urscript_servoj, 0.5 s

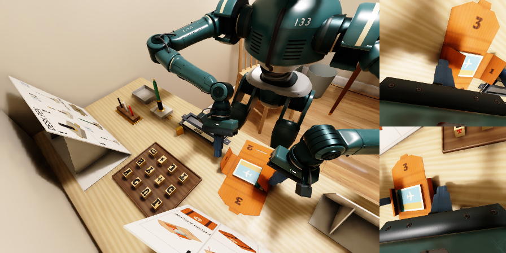R joints 84 27 -102 113 -134 64 97, 469 -8 37, 49 26 -83, 9 -96 -25, 0. L joints 62 50 -68 106 -102 81 57, 461 181 35, 9 -24 -97, 8 -97 25, 0. Torso joints 335. Base. Camera 803 174 570, -52 -46 -72, -60 79 -8
servoj([1.4578, 0.4754, -1.7812, 1.9642, -2.3301, 1.1115, 1.6888]) # right
rq_move(255) # right
servoj([1.0807, 0.8706, -1.1793, 1.8467, -1.7825, 1.4122, 0.9913]) # left
rq_move(255) # left
set_torso([0.335])
set_base([0.000, 0.000, 0.0000])

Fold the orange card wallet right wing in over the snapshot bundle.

servoj([1.4955, 0.4003, -1.7859, 2.0358, -2.4150, 1.2577, 1.8083]) # right
rq_move(254) # right
servoj([1.2017, 0.6868, -1.1890, 1.5682, -1.6683, 1.6022, 0.9054]) # left
set_torso([0.334])
